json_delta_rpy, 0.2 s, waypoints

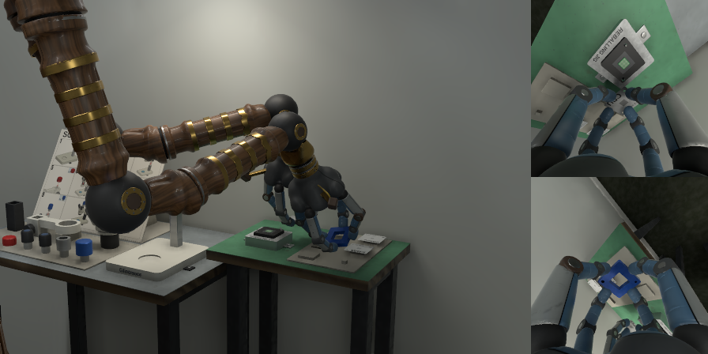R 708 -137 883, 49 8 -87, -55 80 -24, 51, tips 0 -35 177, 35 0 178, 0 35 177, -36 0 177. L 702 70 871, 22 16 -96, -62 79 -1, 39, tips 0 28 179, 22 0 177, 0 -30 179, -24 0 177. Base. Camera -46 -1471 1367, 39 89 -23, 92 -40 1

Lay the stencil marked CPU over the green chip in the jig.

{"right": {"position": {"x": 0.5, "y": -0.1, "z": -0.2}, "grip": 0.18, "thumb": {"thumb_x": 0.0, "thumb_y": 26.7, "thumb_z": -14.2}, "index": {"index_x": -38.9, "index_y": 0.6, "index_z": -23.9}, "middle": {"middle_x": 0.0, "middle_y": -38.4, "middle_z": -22.5}, "ring": {"ring_x": 38.9, "ring_y": 0.8, "ring_z": -23.8}}, "left": {"position": {"x": -45.8, "y": 7.8, "z": 1.3}, "rotation": {"roll": -0.8, "pitch": 1.8, "yaw": -0.1}, "grip": 0.12, "thumb": {"thumb_x": 0.0, "thumb_y": -4.0, "thumb_z": -1.7}, "index": {"index_x": -1.0, "index_y": 0.0, "index_z": 0.0}, "middle": {"middle_x": 0.0, "middle_y": 6.5, "middle_z": -2.5}, "ring": {"ring_x": 1.5, "ring_y": 0.0, "ring_z": -0.5}}, "base": {"forward": -0.1, "left": 0.1, "turn_left": 0.0}}
